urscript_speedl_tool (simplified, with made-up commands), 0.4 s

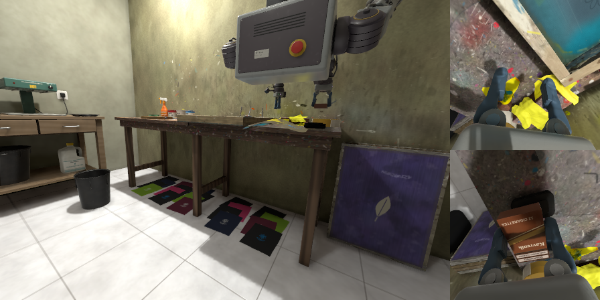R 474 -71 881, 1 100 1, -84 0 54, 53. L 347 -68 1185, 0 100 0, -1 0 100, 49. Base. Camera 770, 1 20 98, 100 -3 0

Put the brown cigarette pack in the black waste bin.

right: speedl(in_tool([0.094, -0.022, -0.002, 0.01, 0.00, -0.02]), a=5)
right: rq_move(78)
left: speedl(in_tool([0.000, 0.000, 0.000, 0.00, 0.00, 0.00]), a=5)
left: rq_move(81)
set_base([0.000, 0.000, 0.000])
